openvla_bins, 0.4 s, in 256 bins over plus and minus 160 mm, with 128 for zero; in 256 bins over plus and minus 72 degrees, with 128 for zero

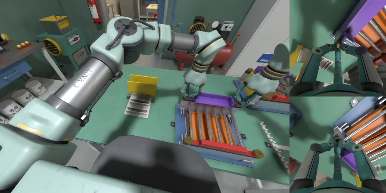R 462 21 504, 0 66 75, -98 15 -13, 5, tips 0 -12 147, 9 4 146, -9 4 146. L 217 -14 538, 0 66 75, 82 43 -38, 6, tips 0 14 146, 8 -6 145, -8 -3 145. Base. Camera 1331, 0 -66 -75

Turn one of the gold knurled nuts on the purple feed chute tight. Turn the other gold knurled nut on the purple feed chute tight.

127 128 128 128 188 195 18 128 128 128 128 129 128 127 129 128 128 128 128 128 188 196 12 128 128 128 128 128 128 128 128 128 128 128 128
